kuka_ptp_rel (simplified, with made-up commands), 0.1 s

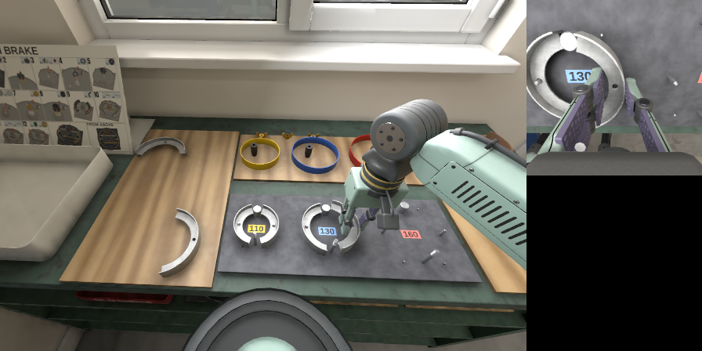R joints 103 100 -72 134 110 -96 34, 495 -181 56, 0 0 -100, 0 -100 0, 24. Torso joints 563. Base. Camera 235 3 490, 67 3 -74, 4 -100 0

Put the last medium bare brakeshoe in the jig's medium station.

PTP_REL {A1 0.10, A2 -0.13, A3 -0.17, A4 0.06, A5 -0.20, A6 0.05, A7 -0.09}
GRIP(0.0)
